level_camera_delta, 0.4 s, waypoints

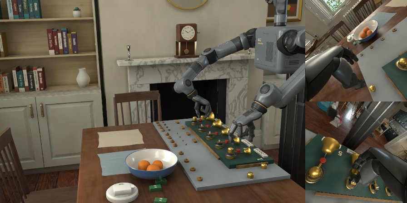R 283 531 1750, 0 100 -1, 100 0 -9, 18, tips 17 28 123, 25 63 124, 6 63 124, -14 42 57. L 357 472 1195, 0 100 0, 98 0 19, 63, tips 17 -7 124, 27 -86 125, 6 -87 125, -13 -40 67. Base. Camera 654, -1 24 97, 100 3 0

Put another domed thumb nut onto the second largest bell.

R486514471500439501485t502520494i499490497m500489495r500499500 L500500500500501500501t500500500i500500500m500499500r500500499 B500500499
